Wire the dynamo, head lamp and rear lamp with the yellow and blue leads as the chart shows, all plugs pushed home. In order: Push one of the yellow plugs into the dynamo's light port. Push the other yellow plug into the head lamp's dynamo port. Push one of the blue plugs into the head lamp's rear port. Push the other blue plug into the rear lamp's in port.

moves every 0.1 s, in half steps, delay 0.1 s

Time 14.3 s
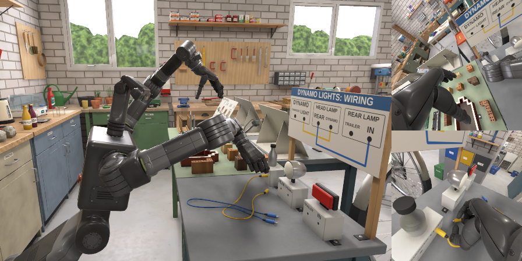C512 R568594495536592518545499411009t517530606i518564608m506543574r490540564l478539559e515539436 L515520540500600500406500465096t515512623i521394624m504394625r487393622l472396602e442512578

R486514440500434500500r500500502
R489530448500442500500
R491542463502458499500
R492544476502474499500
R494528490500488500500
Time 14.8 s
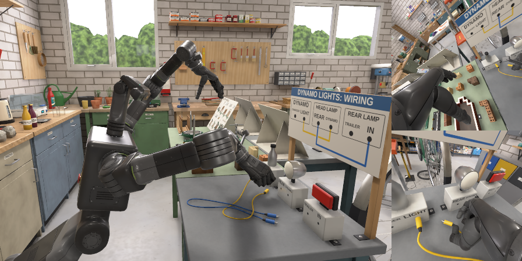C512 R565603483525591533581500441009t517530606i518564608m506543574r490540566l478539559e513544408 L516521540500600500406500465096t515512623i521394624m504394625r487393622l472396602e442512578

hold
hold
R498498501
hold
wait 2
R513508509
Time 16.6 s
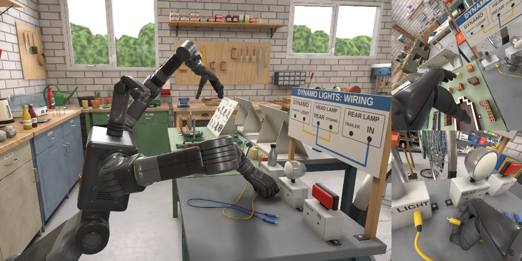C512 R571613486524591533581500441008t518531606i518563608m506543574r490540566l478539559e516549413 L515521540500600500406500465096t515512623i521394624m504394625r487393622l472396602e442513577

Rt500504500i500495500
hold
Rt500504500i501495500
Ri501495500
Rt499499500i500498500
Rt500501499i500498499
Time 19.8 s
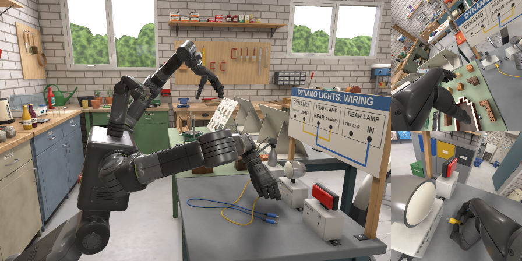C512 R573605461540592504510500400001t518535606i520556607m506545564r490543557l478542552e516545417 L516521540500600500406500465096t515512623i521394624m504394625r487393622l472396602e442513577

R514498503l501500499
R511496503i502491495
R507496503
R504496502500504500500
R503496501
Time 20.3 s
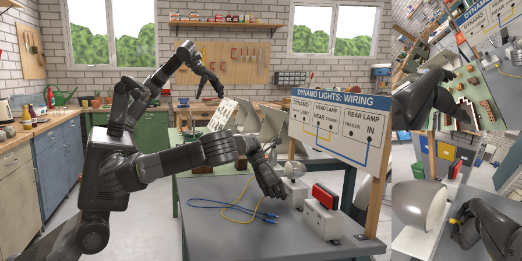C512 R577605461540592503509500400000t518535606i519556608m506545563r490542556l478542551e517546420 L515521540500600500406500465096t515512623i521394624m504394625r487393622l472396602e442513577

R504496502502504499500t502511495i501489494r500501500
R507496503502506499500t503513493i502487492
Rt503516492i503486491
R506498501499504498500t504518490i504484489
R507498500500504500500t504520489i504482488
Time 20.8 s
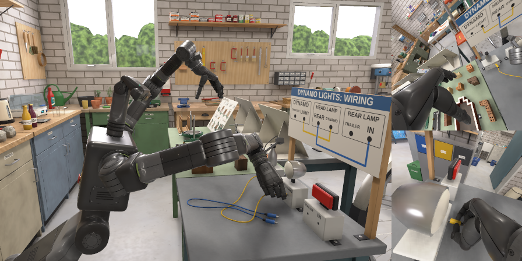C512 R578604462540592502505500400000t517535606i519556608m506545563r490543556l478542551e517546422 L515520540500600500406500465096t515512623i521394624m504394625r487393622l472396602e442513577

R507498500500504500500t504521487i504481486
R508498502
R510498501500504500500t505521487
R510498501i504480486
R512498500
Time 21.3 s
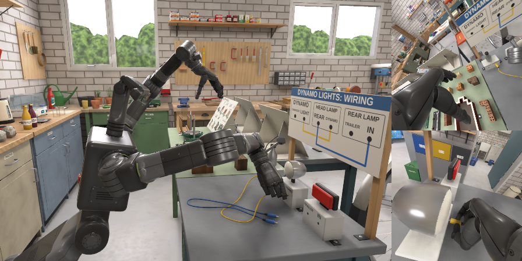C512 R579604462540592501502500400000t516536606i519556608m506545563r490543556l478542551e518547424 L515520540500600500406500465096t515512623i521394624m504394625r487393622l472396602e442513577

R512498500501500497500
R513496501
R510496501
R510496501
R512496500
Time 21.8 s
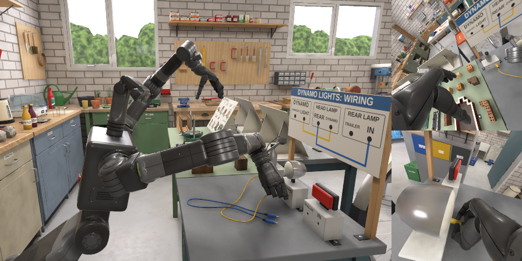C512 R580605462540591501502500400000t516536606i519557608m506545563r490543556l478542551e518547424 L515520540500600500406500465096t515512623i521394624m504394625r487393622l472396602e442513577

R513496501
Rt505520487
hold
hold
R507496500t503511495i502489494
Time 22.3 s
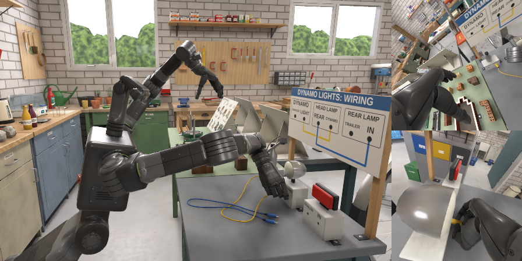C512 R581605462541591501502500400000t514536605i519557608m506545563r490543556l478542551e518547425 L515520540500600500406500465096t515512623i521394624m504394625r487393622l472396602e442513577

R506496501t501500500i500499500
R503498501t501499500i500501500
R499498503t501498500i500501500
Rt500497501i500502500
R494494502t500496502i500502500
R487476499t501496500i499505499m500499504r500498503l500499503
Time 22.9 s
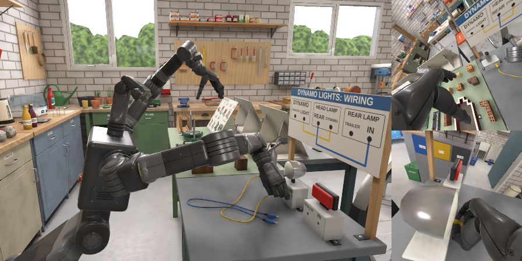C512 R581605462541591501502500400003t514534605i518559609m506545563r490543556l478542551e518547424 L516521540500600500406500465096t515512623i521394624m504394625r487393622l472396602e442513577

R482456497t502498500i499505499m500498507r500497504
R474446493502504492500t502499500i499503500m500499508r500498507l501498506
R469450489503508479500t502500500m500500506l500499504
R465464482509516461500i500499500m500501504r500499503l500500503
R462480477513522449500t501500500r500500502l500500502e485488462
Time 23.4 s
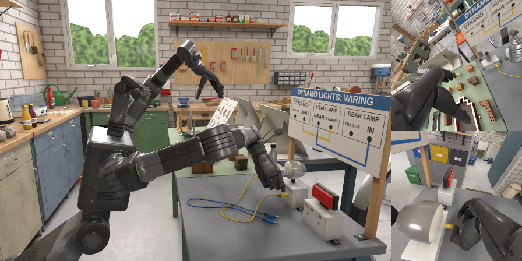C512 R576593460551586501498503400008t517531606i517565608m507543572r490541563l478540557e514541417 L515520540500600500406500465096t515512623i521394624m504394625r487393622l472396602e442512577

R460490473517530449500m500500502r500500502e490496469
R459498472520538457500e495502482
R465504475515542490500r500500502l500500501e497490507
R472506478510542527500e496478524
R480504484505538549500e500480538
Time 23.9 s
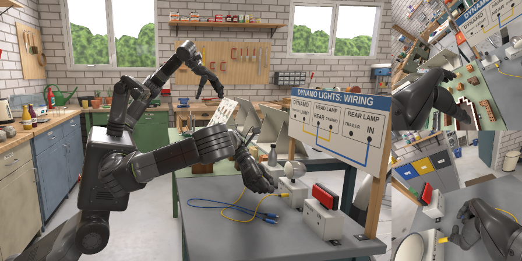C512 R567592453574566492472519406008t517530606i518564608m507543574r490540565l478540558e512539413 L515521540500600500406500465096t515512623i521394624m504394625r487393622l472396602e442512578

R485506488500532557500l501499501e507490548
R487522487498528549500e512504545
R484542486499524536500e518522532
R485546488500518519500
R488540489499514506500
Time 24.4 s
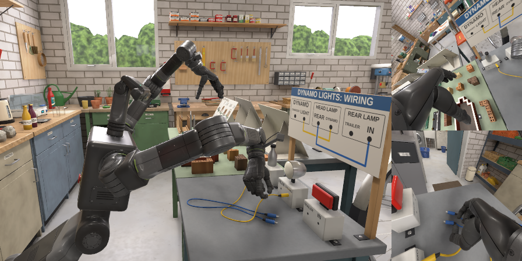C512 R561600448533591476440501420008t517531606i518564608m507543574r490540566l479539560e515540423 L516521540500600500406500465096t515512623i521394624m504394625r487393622l472396602e442513577

R491520494
hold
hold
R498498501
hold
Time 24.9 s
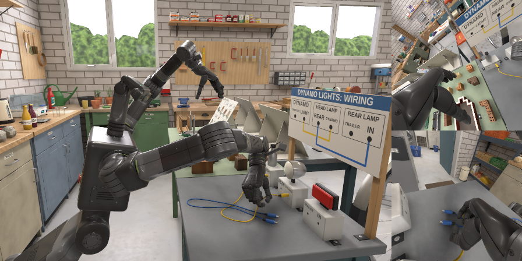C512 R560604447532591474436500423008t517531606i518564608m507543574r490540566l479539560e515542423 L515520540500600500406500465096t515512623i521394624m504394625r487393622l472396602e442512577

hold
hold
hold
R507510489
R517522478
R516530480501502502500
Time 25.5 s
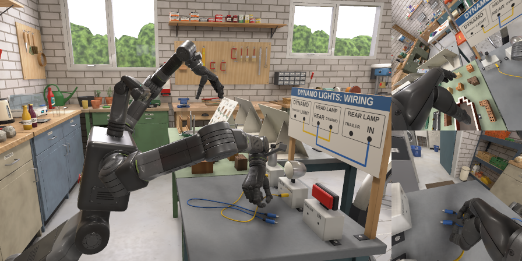C512 R561606445532591474436500423008t517531606i518564608m507543574r490540566l479539560e516543422 L515520540500600500406500465096t515512623i521394624m504394625r487393622l472396602e442513577

R510528489
R503526493
R499520498
R496510500
hold
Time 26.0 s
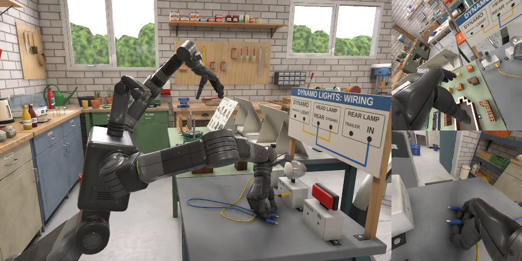C512 R564613443531591474436500424008t518531606i518564608m507543574r490540566l479539560e517547422 L515520540500600500406500465096t515512623i521394624m504394625r487393622l472396602e442512577

hold
R498502501
hold
Rr499500499
Rt499502500i500497500
Rt500504500i501495500
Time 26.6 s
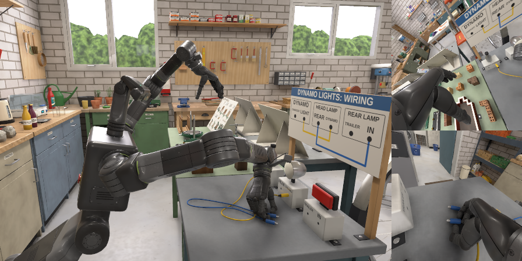C512 R564613443531591474436500424008t518531606i518563608m507543574r490540566l479539560e517547422 L515521540500600500406500465096t515512623i521394624m504394625r487393622l472396602e442513577

hold
Rt500504500i501495500
Rt500499500i500499500r501500500
Rt500503498i501496498m500500498r501500498l500501498
Rt500507497i501492496m500500497r500500497l501500497
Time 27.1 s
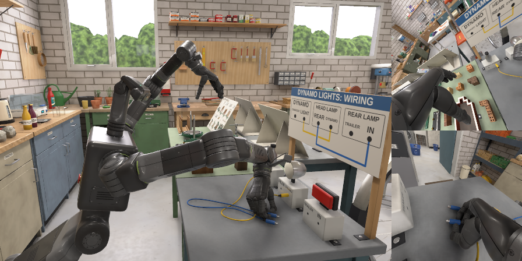C512 R564613443531591474436500423003t518533606i519559608m507543574r490540566l479539560e517547422 L515521540500600500406500465096t515512623i521394624m504394625r487393622l472396602e442513577

Rt500509496i501491496m500500497
R497498499m500500497r500500497l501500497
R497484499t500509497m500500497r500500497
R497464502500498500500t500509496m500500497l500500498
R499440510501494497500t500506497i501495498m500500497r500500497l500500498
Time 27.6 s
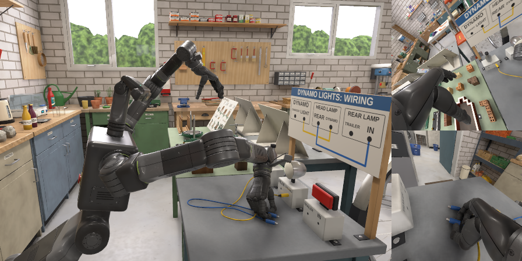C512 R564612443531592474436500423000t518535606i519557607m507543569r490540561l479539555e517545421 L516521540500600500406500465096t515512623i521394624m504394625r487393622l472396602e442513577

R497428518501488497500t500503498i501497499m500500497l500500498
R495438529500474488500m500500497r500501497l500501498
R493456538499460479500e480460494
R493476545498448478500m500501498l500501499e481466493
R494488554497444483500t500504498i500496498r500501499l500501499e487478494
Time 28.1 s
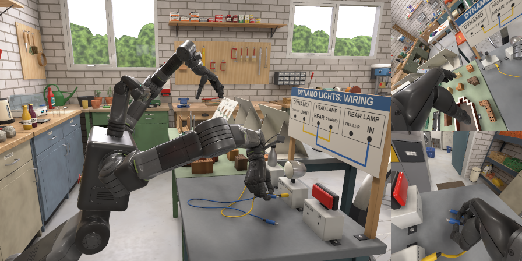C512 R564598449543588481452505412001t518534606i519557607m507543565r490540558l479540553e513537420 L515521540500600500406500465096t515512623i521394624m504394625r487393622l472396602e442513577

R496494561496442498500e495488508
R500500568494442513500m500501499r499501499l500501499e499492522
R504512571492450521500r499502499
R507522564494462520500
R509530544496478512500
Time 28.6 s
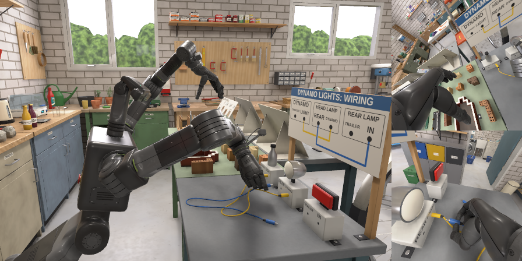C512 R564599469543590503506501400002t518534606i519557607m507545563r490542556l478542551e513535426 L516521540500600500406500465096t515512623i521394624m504394625r487393622l472396602e442513577

R507532519498490504500
R503522505
hold
R497498499502500499500
hold
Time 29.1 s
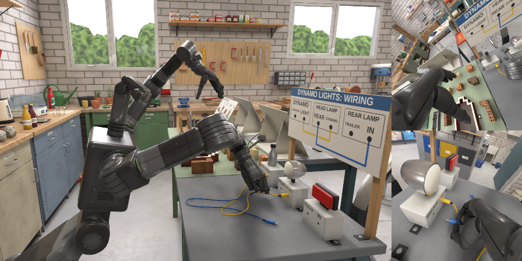C512 R566605473540592505513500401002t518534606i519557607m507545563r490543556l478542551e514537429 L515521540500600500406500465096t515512623i521394624m504394625r487393622l472396602e442513577

hold
hold
hold
R514498503499508503500t500507497i501494497m500500501r500500501l501500501
R529498505500516504500t501510495i502491495
R532498506499514503500t501511495r500500499
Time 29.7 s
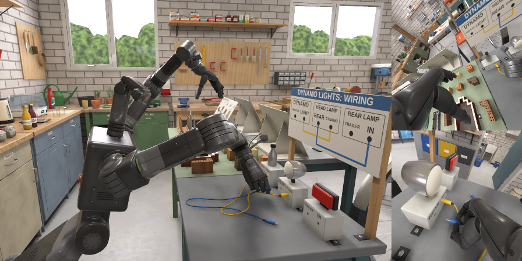C512 R568605473539592504509500400001t517535606i519557607m507545564r490543557l478542552e515538429 L515520540500600500406500465096t515512623i521394624m504394625r487393622l472396602e442513577

R527498505498510501500t501513494i502489494m500500499r500500499l500500499
R521496503t501512494
R515496502t501510495i502491495
R508496502r500501499
R506498501
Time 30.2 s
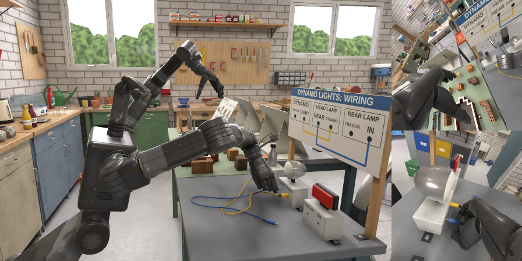C512 R575605474538593501503500400001t518535606i519557607m507545563r490543556l478542551e516541435 L515521540500600500406500465096t515512623i521394624m504394625r487393622l472396602e442513577

R506498501
R506496501
R506496501502502499500t502512493i501488493
R506496501t503514492i501486492
R507498500t503516490i502485490
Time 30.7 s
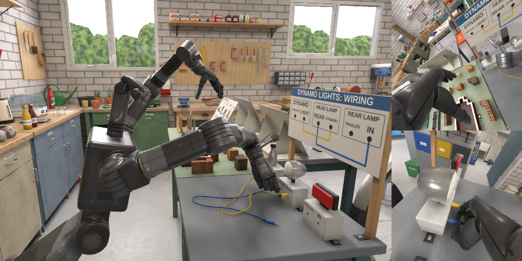C512 R576605475538593501502500400000t516535606i519557607m507545563r490543556l478542551e516541436 L515520540500600500406500465096t515512623i521394624m504394625r487393622l472396602e442513577

R507498500t504518489i504483489
R507498500500502500500t504520487i503481487
R507496500t505521487i504480487
R509498499
R509498499i504480486
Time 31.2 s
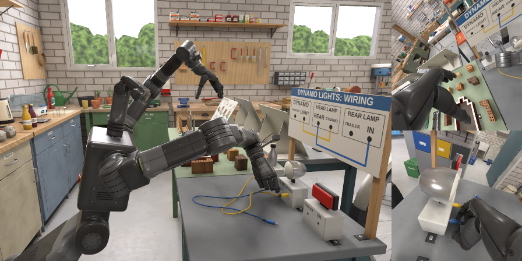C512 R577605475537593501501500400000t515536606i519557608m507545563r490543556l478542551e517542438 L515520540500600500406500465096t515512623i521394624m504394625r487393622l472396602e442513577

R512498500
hold
R512498500
R512498500
R512498500
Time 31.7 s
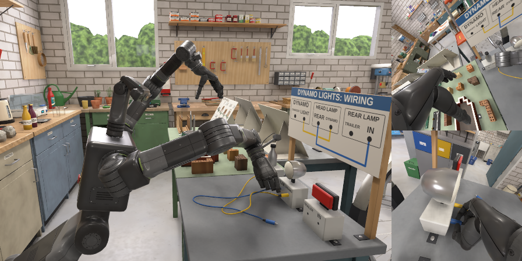C512 R578605475538593501501500400000t515536606i519557608m507545563r490543556l478542551e517543438 L515521540500600500406500465096t515512623i521394624m504394625r487393622l472396602e442513577

R509496499
R509496499
R512496500
hold
hold
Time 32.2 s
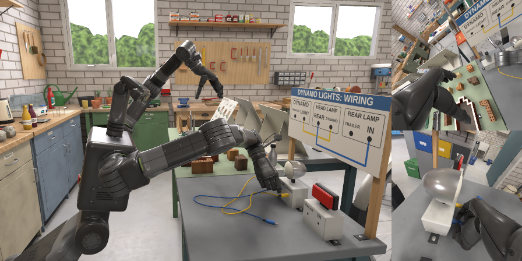C512 R578605475537593501501500400000t514536605i519557608m507545563r490543556l478542551e517543439 L515520540500600500406500465096t515512623i521394624m504394625r487393622l472396602e442513577

R507496500t505516491i503484490
R504496500t502506497i501494497
Rt500499500i500501500
R502498499t500498500
R498498501t501498500i500502500
R496494500t501497501i500502500
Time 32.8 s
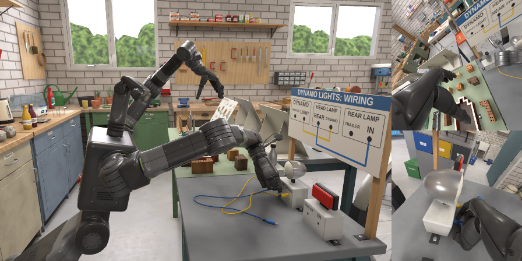C512 R579605475538593501501500400002t514535605i519558608m507545563r490543556l478542551e517543439 L516521540500600500406500465096t515512623i521394624m504394625r487393622l472396602e442513577

R487474499t501495501i499505500m500499502r500499501l500499501
R480454494499502498500t502496501i499505500m500499505r500499502
R471448480502508492500t502498500i499503500m500498507r500498506l501498505
R462458462505514485500t502500500m500499507r500499504l501499504
R453472433507526477500m500500506r500499506e481470436
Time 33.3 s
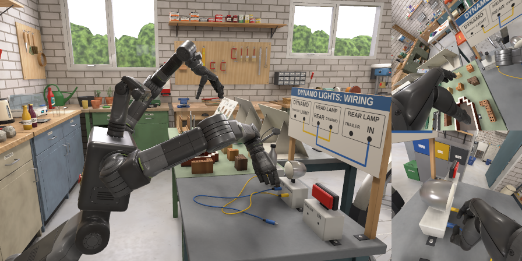C512 R574596473542591500497501400009t516530606i518564608m507543569r490541560l478540554e514536432 L515520540500600500406500465096t515512623i521394624m504394625r487393622l472396602e442513577

R447486408507538477500r500499505l501499503e479476426
R445496398502542496500t501500500
R448506398498542515500l500499502
R456526415497538521500m499500501r500500501l500500502
R466542431497530518500
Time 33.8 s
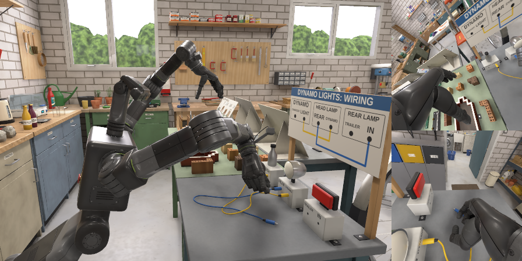C512 R561595448544589487464504407009t517530606i518564608m507543573r490540565l479538558e510535414 L515521540500600500406500465096t515512623i521394624m504394625r487393622l472396602e442513578

R475546452499520513500m500500501
R482538471499512506500
R490520488
hold
hold
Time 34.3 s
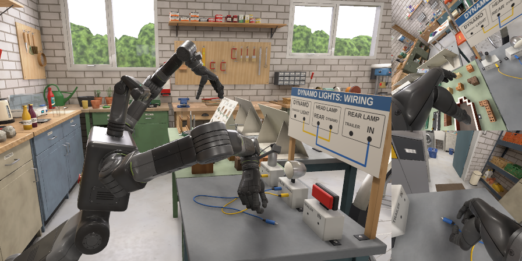C512 R556604438535592480452500412008t517530606i518564608m506543574r490540566l479539559e511539410 L516521540500600500406500465096t515512623i521394624m504394625r487393622l472396602e442512577

R498498501
hold
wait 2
R509508487501502497500
R517522475
R515530479
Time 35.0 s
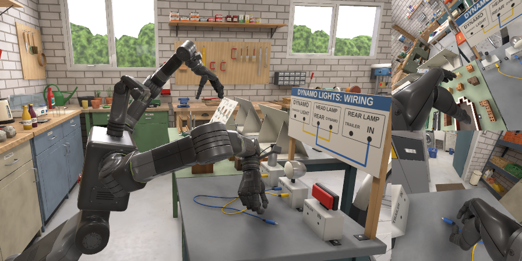C512 R558606436536591480451500413008t517530606i518564608m507543574r490540566l479539559e511541408 L515521540500600500406500465096t515512623i521394624m504394625r487393622l472396602e442512577

R509530487
R503526493
R499520498
R497510502
R497502502
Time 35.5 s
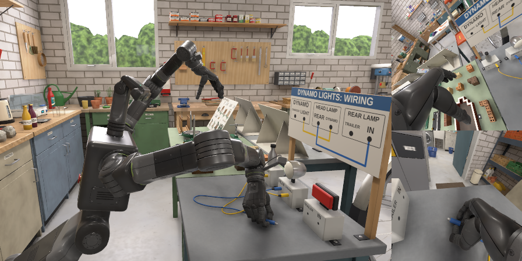C512 R560613433536591480451500413008t518530606i518564608m507543574r490540566l479539559e512544408 L516521540500600500406500465096t515512623i521394624m504394625r487393622l472396602e442512577

hold
hold
Rt500505500i501495500
hold
hold
Ri500496500
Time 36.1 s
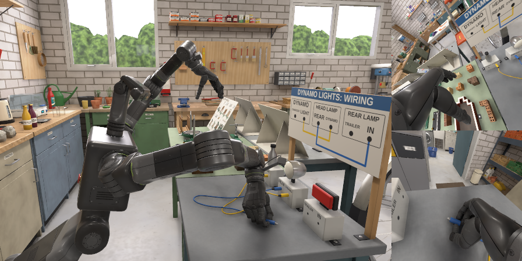C512 R560613433536591480451500413003t518534606i519560607m507543574r490540566l479539559e512544408 L515521540500600500406500465096t515512623i521394624m504394625r487393622l472396602e442513578

Rt499498500i500499500
Rt499501498i500496498m500500498r500500498l500501499
Rt500505497i501494497m500500497r500500497l501500497
Rt500507496i501493496m500500497l501500497
R498490501t500508497i501493497m500500497r500500497l501501497
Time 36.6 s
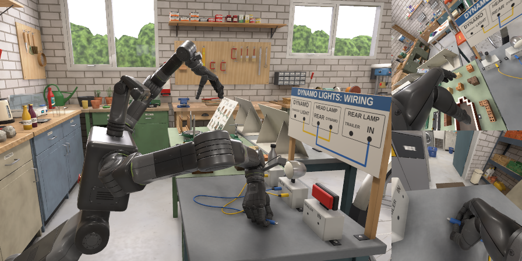C512 R560614433536591480451500413001t518534605i519557606m507543573r490540564l479539558e512544408 L516521540500600500406500465096t515512623i521394624m504394625r487393622l472396602e442513577

R497474499i501493497m500500497r500500497l501500497
R501448497500498500500t501505499i501495499m500500497l500500498e486472497
R503426493500494500500t501503499i501498499m500500497r500500497l500500498
R508428483500480500500m500500497l500501498
R515452472500458500500i500497499m500500497r500501497
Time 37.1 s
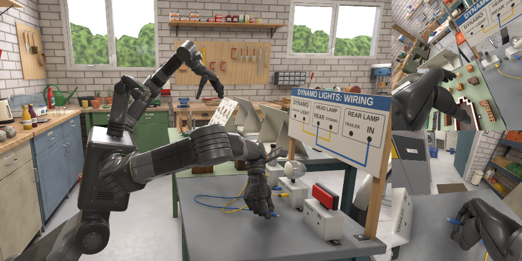C512 R561602432537591482455501411001t518535606i519557607m507544568r490540560l479540554e508538404 L515520540500600500406500465096t515512623i521394624m504394625r487393622l472396602e442512577

R524478459500442500500t500504499i500496499m500500497
R530490450500436500500
R536500444497444499500i501495498m500501498r499501499l500501499e466550415
R542510443497458499500t501506497e476568428
R538524452500474500500t501507497i501494497m500501499e486562452
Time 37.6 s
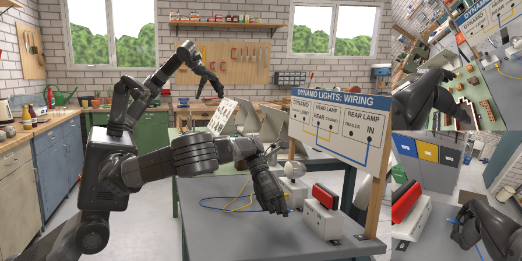C512 R569598420540592502504500400001t518535606i519557608m507544564r490541557l479541552e499547384 L515520540500600500406500465096t515512623i521394624m504394625r487393622l472396602e442513577

R527532476499488498500t501508496i501493496r500501499l500501499e498542478
R513528494499496498500t501508496i501492496
R503512501t501505497i501495497r500501499
Rt501504498i501496498
hold
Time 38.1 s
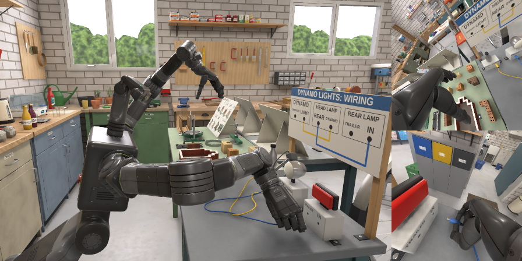C512 R575605415540592505513500401001t518535606i519557608m507545563r490542556l478542551e499552381 L516521540500600500406500465096t515512623i521394624m504394625r487393622l472396602e442513578

hold
Rt500504498l500500501
hold
hold
hold
